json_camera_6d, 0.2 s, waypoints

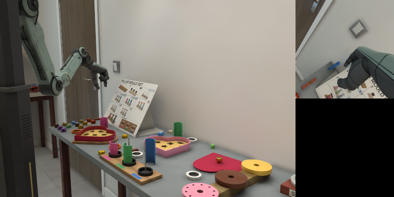R -303 -85 1801, 25 96 16, 55 -27 79, 30, tips 19 22 148, 20 90 150, 8 52 90, -13 49 80. Base. Camera 1262, -1 -98 -17
{"arm": {"position": [-0.303, -0.085, 1.801], "rotation": [-0.795, 0.106, 0.597, 0.554, -0.275, 0.786], "gripper": 0.030, "thumb": [0.019, 0.022, 0.148], "index": [0.020, 0.090, 0.150], "middle": [0.008, 0.052, 0.090], "ring": [-0.013, 0.049, 0.080]}, "base": [0.000, 0.000, 0.000]}

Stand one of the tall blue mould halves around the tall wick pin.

{"arm": {"position": [-0.287, -0.101, 1.844], "rotation": [-0.744, 0.073, 0.665, 0.624, -0.282, 0.729], "gripper": 0.030, "thumb": [0.020, 0.022, 0.148], "index": [0.020, 0.090, 0.150], "middle": [0.008, 0.052, 0.090], "ring": [-0.013, 0.049, 0.079]}, "base": [0.000, 0.000, 0.000]}
